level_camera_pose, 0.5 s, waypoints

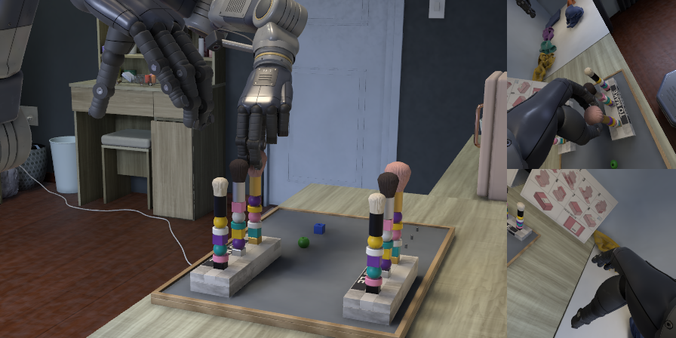R -102 100 704, 0 100 0, 92 0 -38, 96, tips 15 -12 123, 21 106 124, 4 106 125, -13 107 122, -28 104 102. L 4 224 1073, 0 100 1, 22 -1 98, 25, tips 15 -26 124, 24 -67 126, 6 -67 125, -10 -41 57, -22 -42 52. Base. Camera 1198, 0 22 98, 100 -1 0
R475525426500600500592500462096t500500500i500500500m500500500r500500500l500500500 L501556518500600501522499598025t500500500i500500500m500500500r500500500l500500500 B500500500

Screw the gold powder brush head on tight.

L501556518501600500592499539012t501487497i499508498m500505498l500500499
